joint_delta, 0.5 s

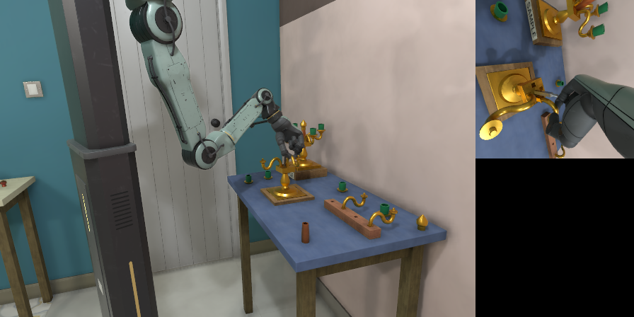R joints -5 10 113 -28 -100 -21, 547 -76 170, -26 -54 -80, 95 -2 -30, 0, tips 23 42 129, 25 66 131, 8 54 76, -13 52 68. Torso joints 724. Base. Camera -294 -857 470, 58 78 -25, 80 -60 -5

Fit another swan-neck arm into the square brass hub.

R498484503497525519500t503522487i504480487m500500500r500500500 B500500500
